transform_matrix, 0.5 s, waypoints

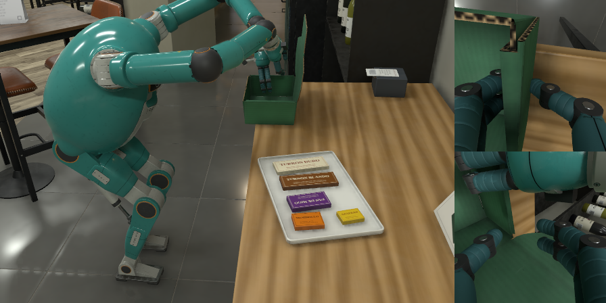R 610 88 928, 24 71 -67, -2 69 72, 39, tips 0 -41 149, 12 15 147, -12 15 147. L 556 115 813, 16 -13 -98, -4 99 -13, 3, tips 0 6 142, 12 -14 146, -12 -15 146. Base. Camera 615 -1522 1487, -12 86 -50, 99 11 -3
right matrix: -0.971 -0.021 0.240 0.610 0.159 0.691 0.705 0.088 -0.181 0.723 -0.667 0.928; gripper: 0.039; thumb: 0.000 -0.041 0.149; index: 0.012 0.015 0.147; middle: -0.012 0.015 0.147
left matrix: -0.987 -0.035 0.155 0.556 -0.055 0.990 -0.127 0.115 -0.149 -0.134 -0.980 0.813; gripper: 0.003; thumb: 0.000 0.006 0.142; index: 0.012 -0.014 0.146; middle: -0.012 -0.015 0.146
base: 0.000 0.000 0.000

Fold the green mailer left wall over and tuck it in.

right matrix: -0.984 -0.014 0.177 0.578 0.065 0.897 0.436 -0.050 -0.165 0.441 -0.882 0.958; gripper: 0.041; thumb: 0.000 -0.030 0.146; index: 0.012 0.027 0.147; middle: -0.012 0.027 0.147
left matrix: -0.987 -0.040 0.156 0.556 -0.060 0.990 -0.126 0.115 -0.149 -0.133 -0.980 0.813; gripper: 0.000; thumb: 0.000 -0.008 0.134; index: 0.012 0.000 0.140; middle: -0.012 0.003 0.139
